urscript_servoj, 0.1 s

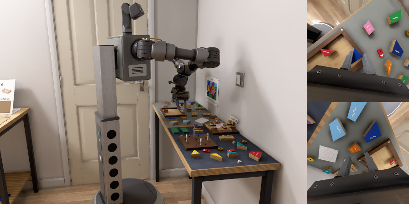R joints 84 23 -116 127 -61 -34 -37, 391 -126 97, 19 18 -97, -69 72 0, 41. L joints 90 -3 -127 80 -75 11 -77, 484 140 84, -14 35 -92, 93 37 0, 29. Torso joints 839. Base. Camera -477 -1504 527, 41 88 -23, 90 -43 -1
servoj([1.4691, 0.4078, -2.0222, 2.2246, -1.0561, -0.5858, -0.6409]) # right
rq_move(161) # right
servoj([1.5679, -0.0483, -2.2247, 1.4009, -1.3052, 0.2000, -1.3391]) # left
rq_move(187) # left
set_torso([0.839])
set_base([0.000, 0.000, 0.0000])

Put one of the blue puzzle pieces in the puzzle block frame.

servoj([1.5059, 0.5639, -2.0549, 2.2261, -1.0202, -0.4825, -0.8753]) # right
servoj([1.5290, -0.1514, -2.2211, 1.2445, -1.3209, 0.2586, -1.3296]) # left
rq_move(200) # left
set_torso([0.841])
